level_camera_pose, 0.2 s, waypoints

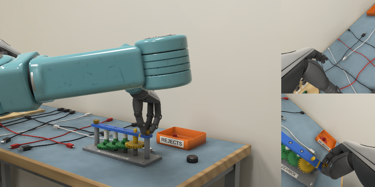R 15 278 1011, 0 100 0, 68 0 74, 8, tips 16 35 124, 24 58 125, 7 58 125. L -449 170 1287, 0 100 0, -62 0 -78, 96, tips 15 12 123, 21 -106 124, 4 -106 125. Base. Camera 375, 0 17 98, 100 1 0
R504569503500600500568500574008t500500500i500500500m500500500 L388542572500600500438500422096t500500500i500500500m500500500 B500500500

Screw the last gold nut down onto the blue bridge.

R504569503500600500595500532000t502517494i498491497m499490495
